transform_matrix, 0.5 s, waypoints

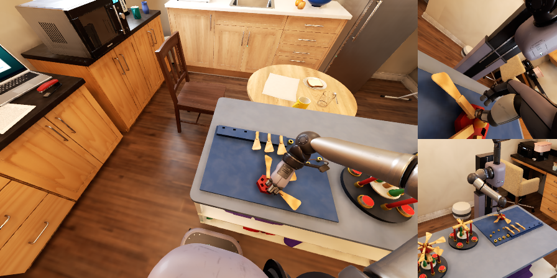R 351 -174 61, -2 6 -100, -86 50 5, 16, tips 13 25 105, 20 54 106, 5 54 106, -8 34 55. Base. Camera 122 15 606, 58 13 -81, 23 -97 0
matrix: -0.502 -0.865 -0.024 0.351 -0.864 0.500 0.056 -0.174 -0.037 0.049 -0.998 0.061; gripper: 0.016; thumb: 0.013 0.025 0.105; index: 0.020 0.054 0.106; middle: 0.005 0.054 0.106; ring: -0.008 0.034 0.055
base: 0.000 0.000 0.000

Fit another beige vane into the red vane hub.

matrix: -0.502 -0.864 -0.024 0.351 -0.864 0.500 0.057 -0.174 -0.037 0.049 -0.998 0.046; thumb: 0.013 0.026 0.105
